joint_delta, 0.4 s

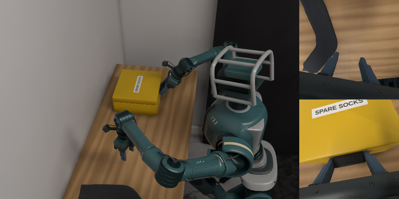R joints 112 93 -105 139 -111 71 -131, 398 -337 98, 58 0 -81, 1 -100 1, 70. L joints 123 39 -111 93 -65 90 -151, 474 192 167, 0 0 -100, -36 -93 0, 50. Torso joints 263. Base. Camera 183 1123 1355, 14 -73 -67, -99 -17 -3

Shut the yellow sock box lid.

R500500500500500500500515 B500500500
